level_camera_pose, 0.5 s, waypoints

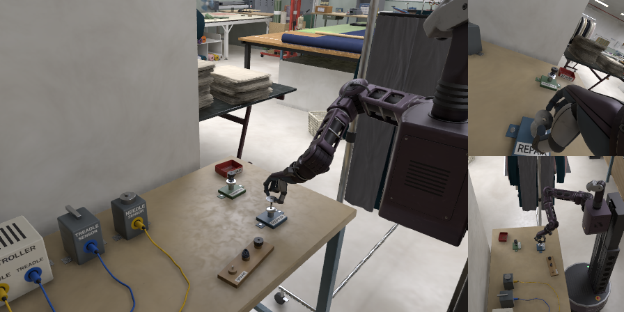R 125 594 929, -29 94 -16, -49 0 87, 18, tips 14 18 91, 14 58 92, 5 37 54, -8 36 48, -18 34 44. Base. Camera 667, 1 44 90, 100 -2 0
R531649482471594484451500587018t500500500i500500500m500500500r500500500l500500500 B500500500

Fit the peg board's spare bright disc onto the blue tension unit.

R531652482471594484451500587002t500503498i501495499
